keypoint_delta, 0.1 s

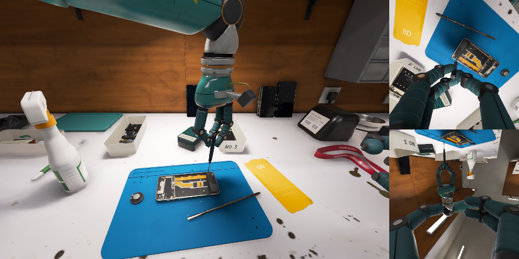R 220 116 142, -87 0 49, -49 1 -87, 33, tips 0 -26 130, 12 25 131, -12 24 131. L 41 184 289, 0 100 0, -80 0 -60, 0, tips 0 9 145, 12 -7 147, -12 4 143. Base. Head -1 29. Camera 1047, 0 48 88, 100 0 0

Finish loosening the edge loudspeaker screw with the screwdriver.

R500500500502500505497500497t500500500i500500500m500500500 L500500500t500488494i500517491m500502499 B500500500 E500499
